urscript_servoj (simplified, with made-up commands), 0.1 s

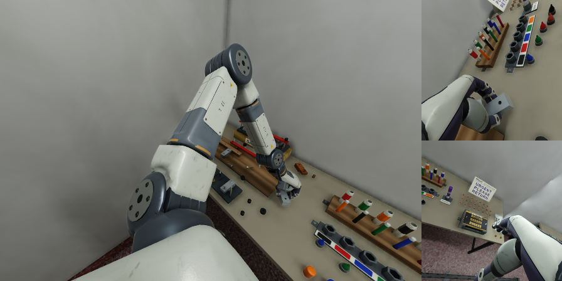R joints -50 83 104 110 96 -106 14, 340 -498 432, 0 0 -100, 100 0 0, 96, tips 15 -12 123, 21 106 124, 4 106 125, -13 107 122, -28 104 102. L joints -50 142 6 115 -16 -11 136, 509 275 71, 0 0 -100, -89 46 0, 24, tips 15 -26 124, 24 -66 125, 6 -66 126, -10 -41 59, -21 -40 53. Torso joints 739. Base. Head 67 36. Camera 85 79 610, 32 74 -59, 92 -40 0
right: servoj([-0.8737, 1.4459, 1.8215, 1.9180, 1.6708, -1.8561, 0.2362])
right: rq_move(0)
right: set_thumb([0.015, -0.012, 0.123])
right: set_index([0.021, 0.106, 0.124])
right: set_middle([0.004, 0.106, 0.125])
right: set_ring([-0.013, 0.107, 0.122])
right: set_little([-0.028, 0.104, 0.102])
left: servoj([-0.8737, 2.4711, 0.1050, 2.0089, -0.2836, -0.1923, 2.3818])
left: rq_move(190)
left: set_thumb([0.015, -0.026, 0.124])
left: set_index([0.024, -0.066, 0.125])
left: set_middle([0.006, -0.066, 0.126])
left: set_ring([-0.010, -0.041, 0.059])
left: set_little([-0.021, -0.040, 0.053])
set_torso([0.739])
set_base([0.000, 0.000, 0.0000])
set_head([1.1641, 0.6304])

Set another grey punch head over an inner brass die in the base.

right: servoj([-0.8734, 1.4487, 1.8221, 1.9160, 1.6705, -1.8571, 0.2367])
left: servoj([-0.7779, 2.4522, 0.0094, 2.0752, -0.1054, -0.2595, 2.3178])
left: rq_move(230)
left: set_thumb([0.017, -0.049, 0.117])
left: set_index([0.022, -0.054, 0.122])
left: set_middle([0.006, -0.054, 0.121])
left: set_ring([-0.010, -0.042, 0.057])
set_base([0.000, 0.000, 0.0001])
